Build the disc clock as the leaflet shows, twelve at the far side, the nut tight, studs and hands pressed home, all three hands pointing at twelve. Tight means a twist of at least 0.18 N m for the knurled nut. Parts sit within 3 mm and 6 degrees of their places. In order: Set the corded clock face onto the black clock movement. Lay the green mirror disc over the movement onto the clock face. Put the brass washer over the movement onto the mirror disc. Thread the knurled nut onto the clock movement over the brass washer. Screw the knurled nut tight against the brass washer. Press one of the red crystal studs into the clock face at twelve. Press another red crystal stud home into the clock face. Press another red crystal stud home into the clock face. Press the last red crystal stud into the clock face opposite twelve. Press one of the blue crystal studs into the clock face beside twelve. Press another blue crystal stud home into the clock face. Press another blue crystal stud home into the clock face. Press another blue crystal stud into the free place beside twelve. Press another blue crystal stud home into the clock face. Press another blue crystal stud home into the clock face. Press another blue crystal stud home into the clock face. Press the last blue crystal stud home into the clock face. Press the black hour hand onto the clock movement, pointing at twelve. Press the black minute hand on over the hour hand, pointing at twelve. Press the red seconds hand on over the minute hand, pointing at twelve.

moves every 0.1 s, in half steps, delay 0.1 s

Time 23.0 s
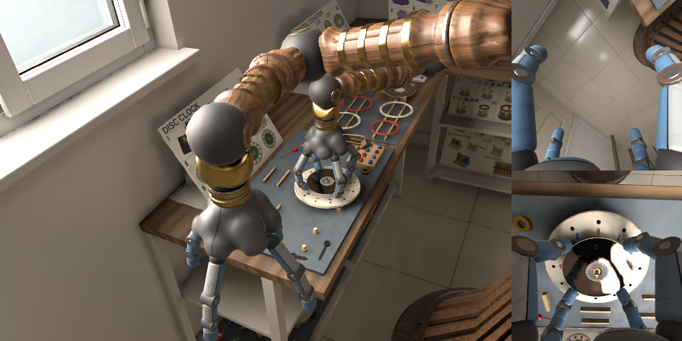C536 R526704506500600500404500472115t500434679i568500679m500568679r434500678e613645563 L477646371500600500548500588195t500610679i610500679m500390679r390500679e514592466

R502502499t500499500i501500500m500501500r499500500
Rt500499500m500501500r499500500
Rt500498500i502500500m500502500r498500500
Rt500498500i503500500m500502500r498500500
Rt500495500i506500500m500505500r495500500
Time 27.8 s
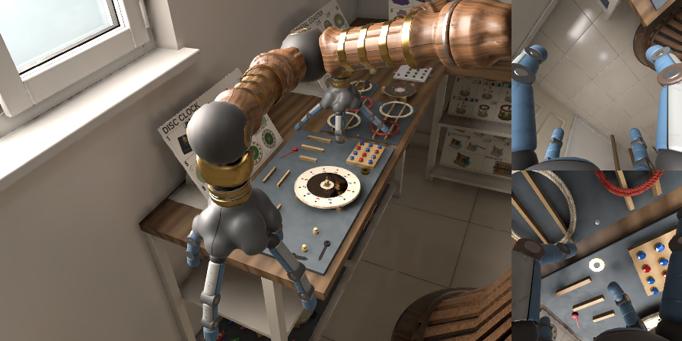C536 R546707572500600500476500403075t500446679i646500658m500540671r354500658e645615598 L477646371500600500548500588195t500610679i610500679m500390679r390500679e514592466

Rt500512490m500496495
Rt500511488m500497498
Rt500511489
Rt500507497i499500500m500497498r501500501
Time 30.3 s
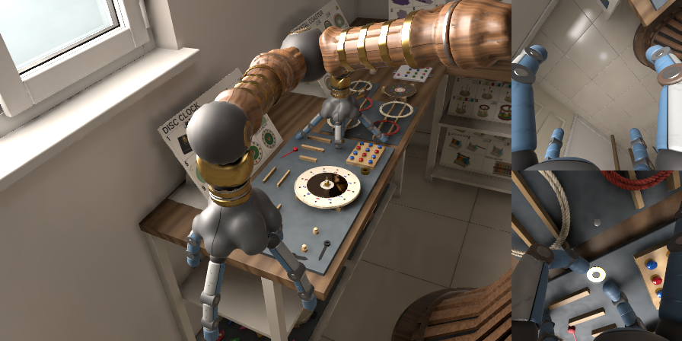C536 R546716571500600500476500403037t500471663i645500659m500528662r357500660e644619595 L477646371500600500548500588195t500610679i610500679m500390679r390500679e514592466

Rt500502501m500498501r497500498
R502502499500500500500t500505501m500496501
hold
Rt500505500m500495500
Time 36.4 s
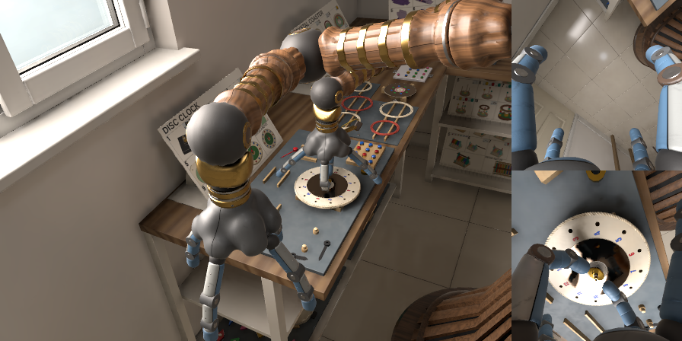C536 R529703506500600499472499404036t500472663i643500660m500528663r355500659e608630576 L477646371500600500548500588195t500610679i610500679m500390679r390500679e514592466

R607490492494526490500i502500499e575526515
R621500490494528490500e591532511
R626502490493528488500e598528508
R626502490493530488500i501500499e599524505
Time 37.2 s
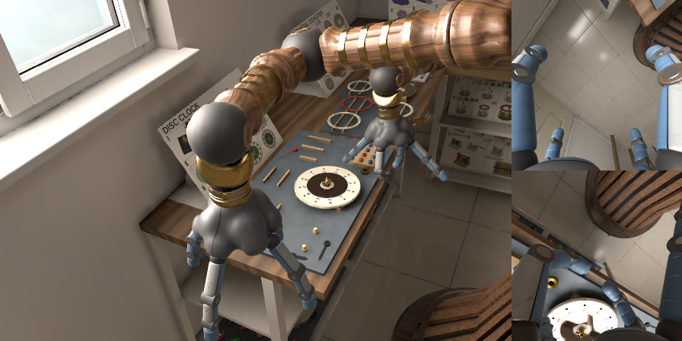C536 R575701503511599488437498422036t500472662i645500659m500528663r354500658e645638581 L477646371500600500548500588195t500610679i610500679m500390679r390500679e514592466

R543514495499510492500
R518510497
R506504498
hold
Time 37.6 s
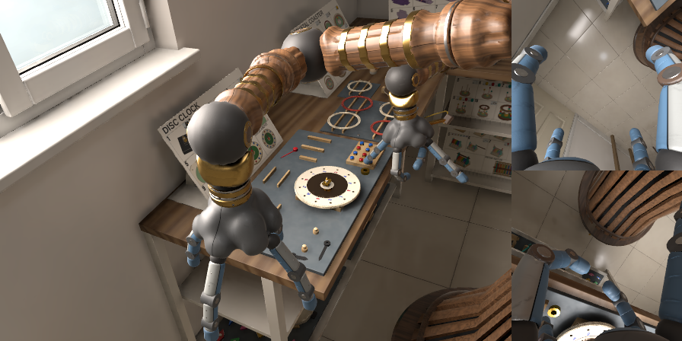C536 R586703502514598486431500428036t500472662i645500659m500528663r354500658e654638581 L477646371500600500548500588195t500610679i610500679m500390679r390500679e514592466

hold
R494512491
R487522484
R490522487
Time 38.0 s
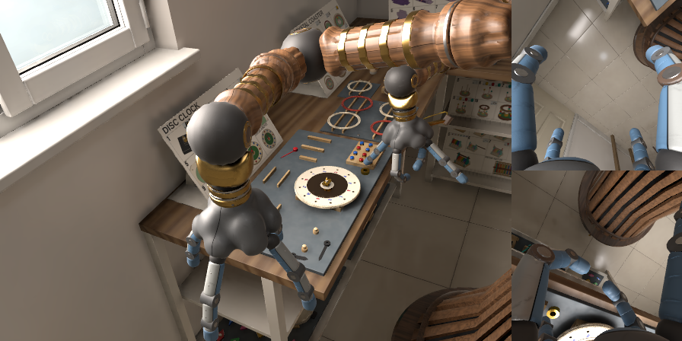C536 R585705501515598486431500428036t500472662i644500659m500528663r354500658e651640580 L477646371500600500548500588195t500610679i610500679m500390679r390500679e514592466

R495518493
R488510498
R479502502r498500498
R473500507
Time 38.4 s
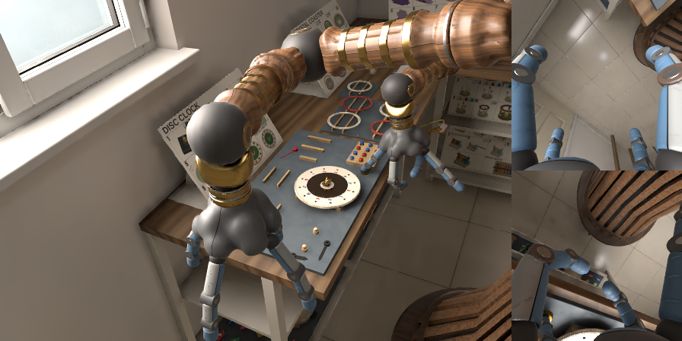C536 R583708500515598486431500428036t500472662i644500659m500528663r354499658e650641579 L477646371500600500548500588195t500610679i610500679m500390679r390500679e514592466

R470500512
R471500520e490502497
R475500523
R477500524r499501499
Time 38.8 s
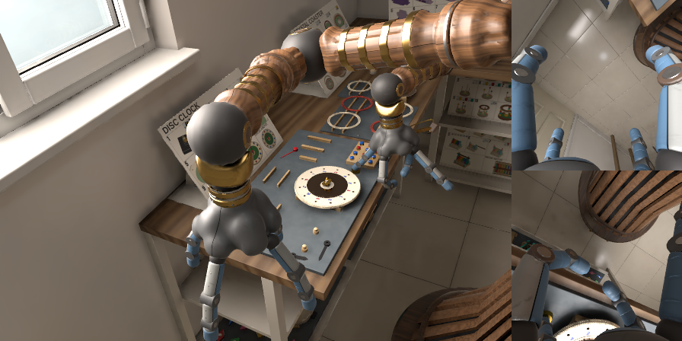C536 R577708503515598486431500428036t500472662i644500659m500528663r354500657e647641578 L477646371500600500548500588195t500610679i610500679m500390679r390500679e514592466

R476500525
R476500525
R474500526
R476500525
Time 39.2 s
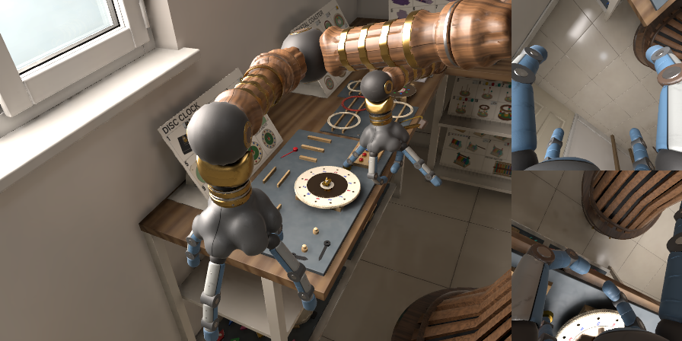C536 R571708508515598486431500428036t500472662i644500659m500528663r354501657e645640579 L477646371500600500548500588195t500610679i610500679m500390679r390500679e514592466

R476500525
R476500525r499500499
R476500525
R476500525r500499498
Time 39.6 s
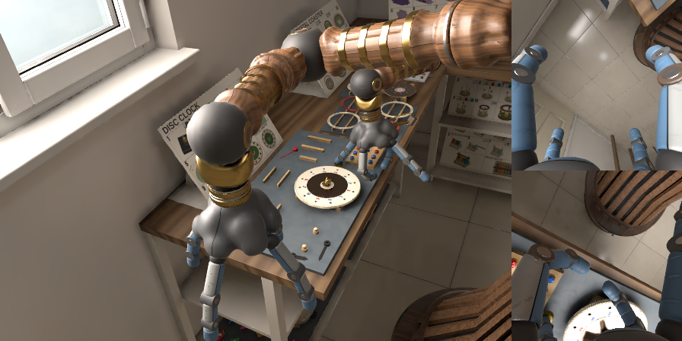C536 R565708514515598486431500428036t500472662i644500659m500528663r354501658e642639580 L477646371500600500548500588195t500610679i610500679m500390679r390500679e514592466

R474500526r500499498
R476500525r499499498
R476502525r497500496
R476502525r493500493
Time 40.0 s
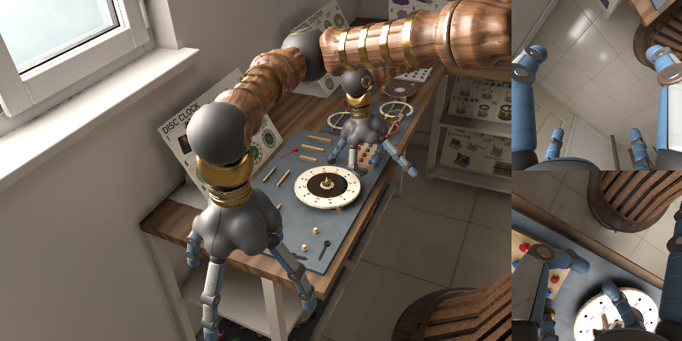C536 R559708519514598487431500428036t500472662i644500659m500528663r359500662e639637581 L477646371500600500548500588195t500610679i610500679m500390679r390500679e514592466

R476502525r491500491
R479502523r490500489
R483500517r490500489
R491492510r490500489
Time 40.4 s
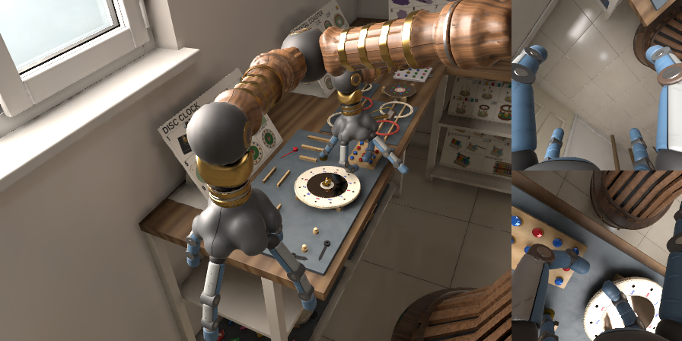C536 R554708524514598487431500428036t500472662i644500659m500528663r356500659e636636582 L477646371500600500548500588195t500610679i610500679m500390679r390500679e514592466

R499482503r490500488
R502478499r495500494
R503480497r499500499
R503488497r501500501
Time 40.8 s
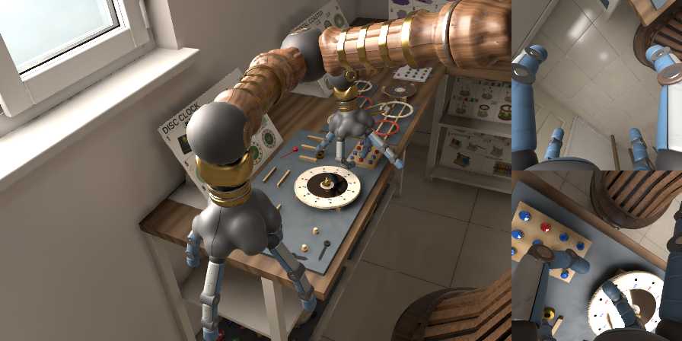C536 R552705526515598486431500428036t500472662i644500659m500528663r351500654e635635583 L477646371500600500548500588195t500610679i610500679m500390679r390500679e514592466

hold
Rr500500499
Rr499500499
R500498500501498502500
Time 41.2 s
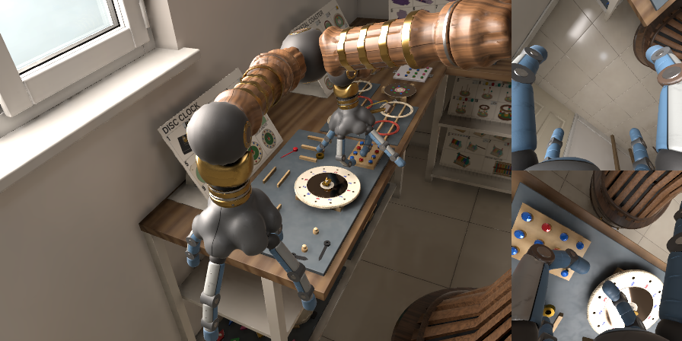C536 R553704526515598486431500428036t500472662i644500659m500528663r355500658e635634583 L477646371500600500548500588195t500610679i610500679m500390679r390500679e514592466

R492500507500484504500r498500498
R483504516499468507500r497500498
R474506526498450512500
R467508535497434514500r498500498
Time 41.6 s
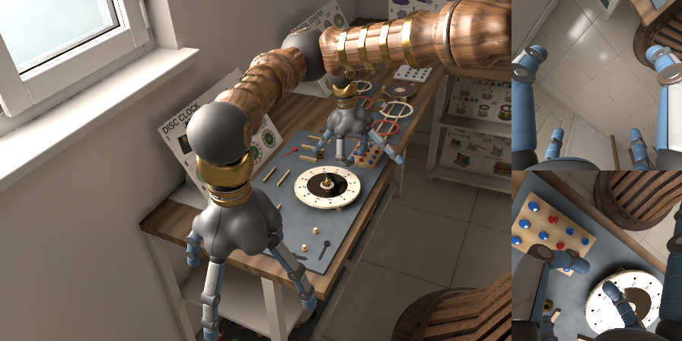C536 R550704528514598487440498420036t500472662i644500659m500528663r356500659e633632584 L477646371500600500548500588195t500610679i610500679m500390679r390500679e514592466

R462508539498426516500r499500499
R460508540500426515500
R460508540500424515500
R460510540502424514500
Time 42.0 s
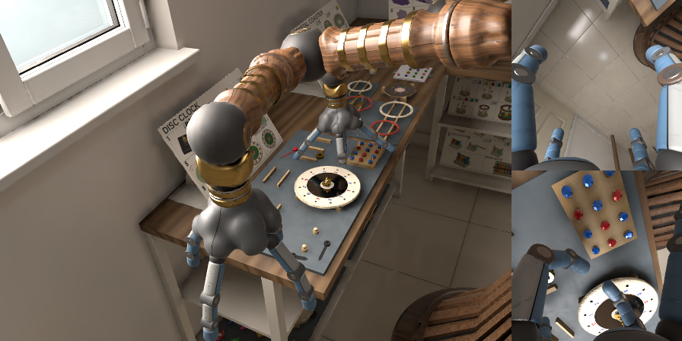C536 R542707536509599492490493401036t500472662i644500659m500528663r354500657e627623590 L477646371500600500548500588195t500610679i610500679m500390679r390500679e514592466

R462508539503424512500
R462508539503424512500e463454515
R463508536504428511500
R468508532506436509500
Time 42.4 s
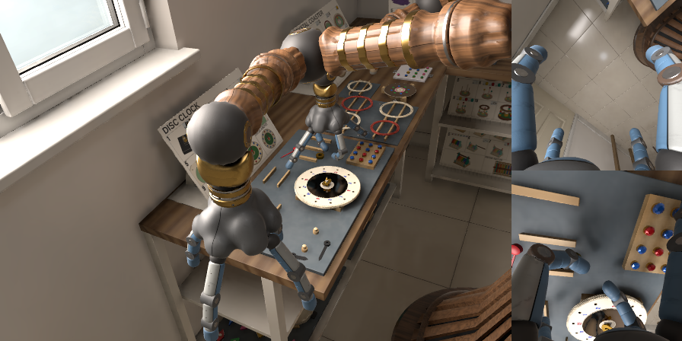C536 R532709545504600496548495412036t500472662i644500659m500528663r354500657e620613594 L477646371500600500548500588195t500610679i610500679m500390679r390500679e514592466

R477504522505452507500
R485502517502470506500
R493500505501486502500
hold
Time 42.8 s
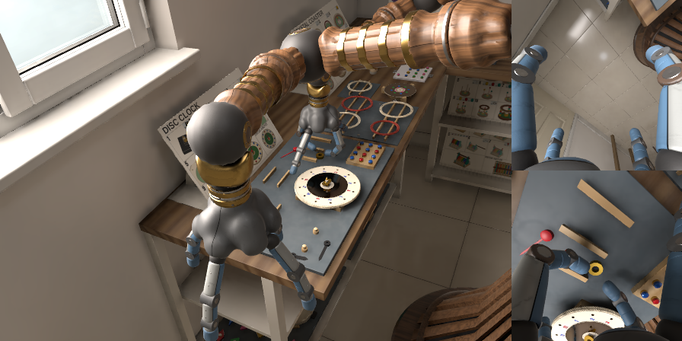C536 R526711551500600500577500436036t500472662i644500659m500528663r354500657e615607595 L477646371500600500548500588195t500610679i610500679m500390679r390500679e514592466

hold
R502498499
R502500499
R502512499
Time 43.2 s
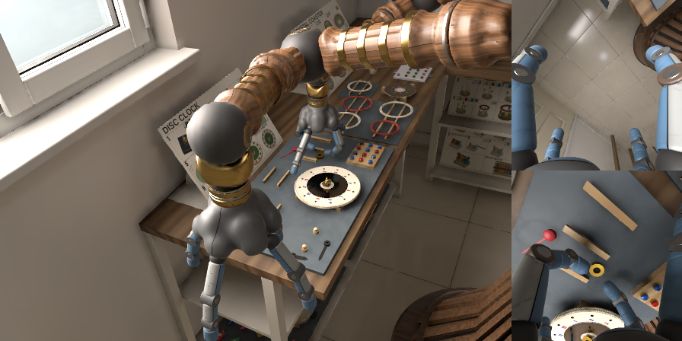C536 R526711551500600500578500437036t500472662i644500659m500528663r354500657e615607595 L477646371500600500548500588195t500610679i610500679m500390679r390500679e514592466

R502524499
R502522499
R502514499
R502506499
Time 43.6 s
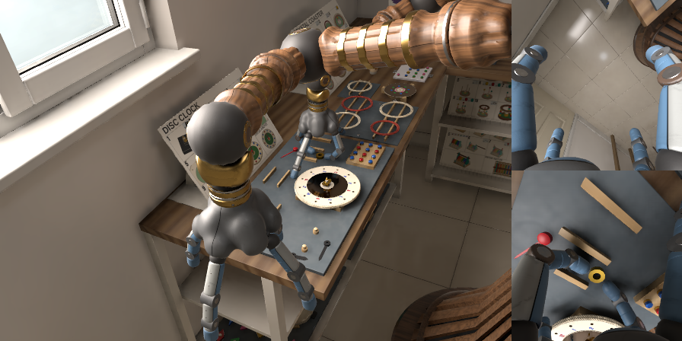C536 R526715551500600500578500437036t500472662i644500659m500528663r354500657e615610594 L477646371500600500548500588195t500610679i610500679m500390679r390500679e514592466

hold
Rt500502500m500497500
Rt500508500m500495500
Rt500510500
Rt500504500m500495500
